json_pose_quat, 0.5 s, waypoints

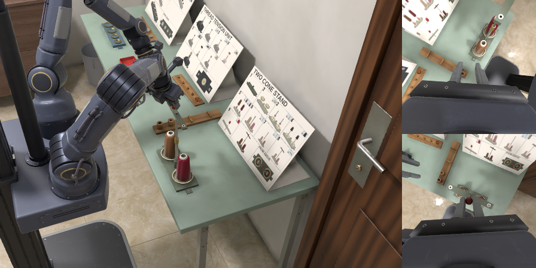R 434 -34 330, 38 21 -90, 49 -87 0, 17. L 450 171 264, 23 -46 -85, -90 -44 0, 29. Base. Camera 15 -1174 1302, 31 67 -67, 92 -39 4
{"right": {"position": [0.434, -0.034, 0.330], "rotation": [0.055, -0.942, -0.250, -0.216], "gripper": 0.017}, "left": {"position": [0.450, 0.171, 0.264], "rotation": [0.141, 0.816, -0.511, 0.230], "gripper": 0.029}, "base": [0.000, 0.000, 0.000]}

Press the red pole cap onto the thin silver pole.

{"right": {"position": [0.435, -0.032, 0.325], "rotation": [0.055, -0.942, -0.249, -0.216], "gripper": 0.008}, "left": {"position": [0.449, 0.171, 0.264], "rotation": [0.142, 0.816, -0.512, 0.230]}}
